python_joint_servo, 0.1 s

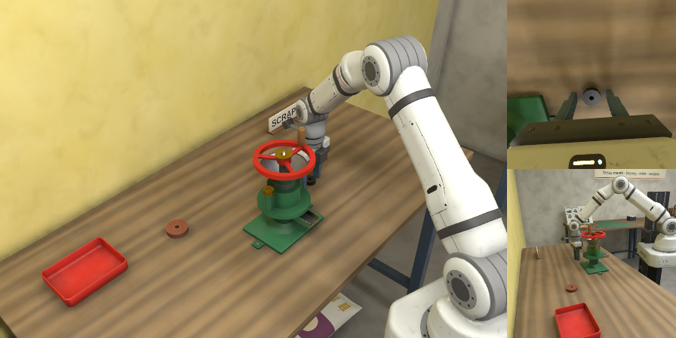R joints 94 47 89 0 45 -24, 16 -597 834, 0 1 -100, -94 -34 0, 55. Torso joints 481. Base. Camera 644 321 1709, -35 -72 -60, -88 46 -3
arm.servo_j([1.644, 0.817, 1.557, -0.001, 0.779, -0.418])
arm.gripper.move(0.055)
torso.move(0.481)
base.move(0.000, 0.000, 0.000)

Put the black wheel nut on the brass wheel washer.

arm.gripper.move(0.015)
